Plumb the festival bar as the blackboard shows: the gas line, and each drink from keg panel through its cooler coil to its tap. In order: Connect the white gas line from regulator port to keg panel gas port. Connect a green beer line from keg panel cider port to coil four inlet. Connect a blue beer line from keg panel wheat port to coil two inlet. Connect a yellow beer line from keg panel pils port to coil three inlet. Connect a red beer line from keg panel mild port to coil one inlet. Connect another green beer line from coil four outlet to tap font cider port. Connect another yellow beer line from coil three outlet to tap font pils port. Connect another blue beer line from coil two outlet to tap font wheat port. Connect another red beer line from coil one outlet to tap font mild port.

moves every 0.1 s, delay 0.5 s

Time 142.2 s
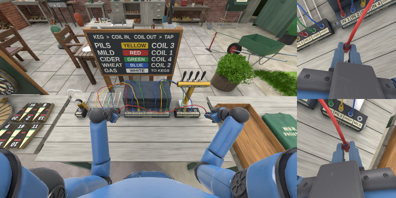C550 R600657346486582555585481550015e570654260 L451657346513582556584520450015e449656249 E500550

R456468511506505508500 L519468512506494492500
R456469513505504507500 L520470512505496494500
R456470514505503506500 L520471513504497495500
R455473516504502504500 L520473516503497496500
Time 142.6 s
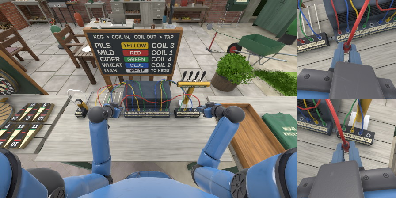C550 R582641351481571568593490536015e566655259 L460641350519571568593510465015e450656253 E500550

R457477520503502503500 L519477520503498497500
R467489528 L514489528502499498500
R479506534501501501500 L509506534
R490527529 L504527529501500499500
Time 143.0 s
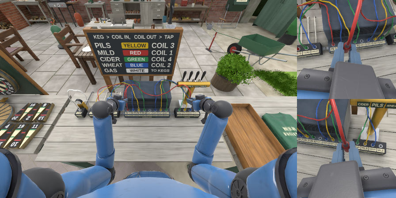C550 R563628356479563575596497529015e563654265 L468628356520563575596503472015e452654263 E500550

R498544519 L501544519
R502552509 L500551509
R502554504 L499553504
R503555502 L499555502
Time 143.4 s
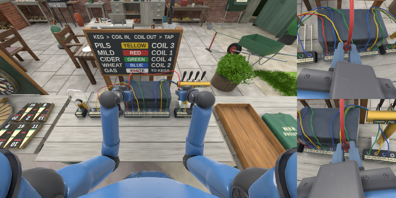C550 R548623368479561577597500526015e559651274 L475623368520561577597500475015e455650274 E500550

R504556502 L500555502
R509556502 L503555502
R514553501 L506553501
R525545500 L512545500
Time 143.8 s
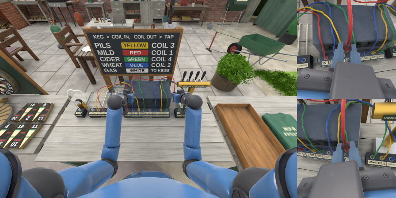C550 R547644374479560577597500526015e558654263 L475644374521560577597500475015e453654263 E500550

R537535499 L517535499
R547523499 L522523498
R552514499 L525513499
R553507500 L526506501
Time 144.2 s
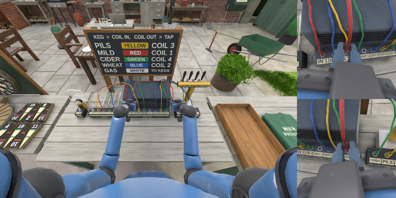C550 R550668375479560577596500526015e558656253 L477668375521560577597500475015e452656254 E500550

R553504502 L526504502
R554503504 L526503503
R554503506500500500500 L525502506
R552505510 L525505511
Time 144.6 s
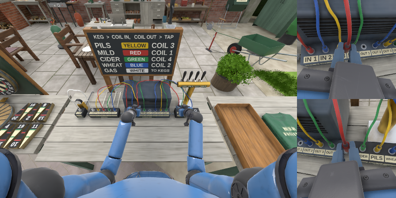C550 R569680375479560577596500526015e561656254 L486680375520560577597500475015e453656253 E500550

R548509515 L524509515
R537518515 L518518515
R524526513 L511527512
R512525507 L505526507500500500500
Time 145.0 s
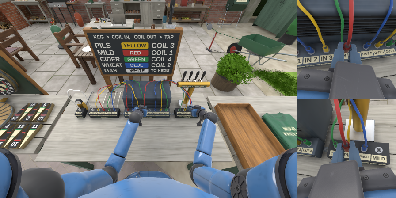C550 R593682377479560577596500527015e568654262 L497682377520560577597500475015e456655258 E500550

R503519502 L501519502
R500510499 L499509499
hold
L500500499
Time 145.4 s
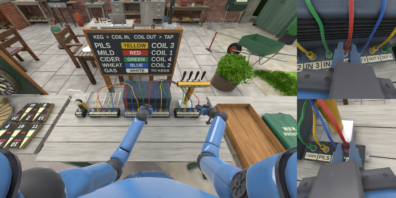C550 R610690383478560577596500527015e577649272 L505690383520560577597500475015e460653265 E500550

hold
hold
hold
R499502501 L500502500
